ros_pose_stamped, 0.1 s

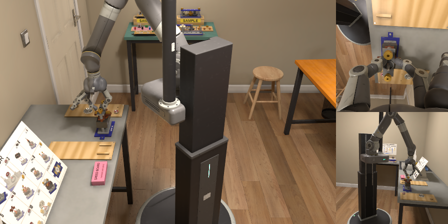R 368 297 981, 0 0 -100, 59 81 -1, 19, tips 0 -26 177, 30 124 157, 0 17 177, -30 125 157. Base. Camera -1011 834 1863, 69 -49 -54, -58 -82 -1
pose: {position: {x: 0.3675, y: 0.2974, z: 0.9812}, orientation: {x: -0.311, y: -0.951, z: 0.003, w: 0.001}}
gripper: {position: 0.0189}
thumb: {thumb_x: 0.0000, thumb_y: -0.0256, thumb_z: 0.1768}
index: {index_x: 0.0303, index_y: 0.1244, index_z: 0.1570}
middle: {middle_x: 0.0000, middle_y: 0.0166, middle_z: 0.1765}
ring: {ring_x: -0.0303, ring_y: 0.1248, ring_z: 0.1566}
base: {forward: 0.0000, left: 0.0000, turn_left: 0.000}

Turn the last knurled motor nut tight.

pose: {position: {x: 0.3526, y: 0.3029, z: 0.9826}, orientation: {x: -0.310, y: -0.951, z: 0.000, w: 0.000}}
thumb: {thumb_x: 0.0000, thumb_y: -0.0225, thumb_z: 0.1758}
middle: {middle_x: 0.0000, middle_y: 0.0199, middle_z: 0.1776}
ring: {ring_x: -0.0303, ring_y: 0.1243, ring_z: 0.1574}
base: {forward: 0.0001, left: 0.0000, turn_left: 0.000}
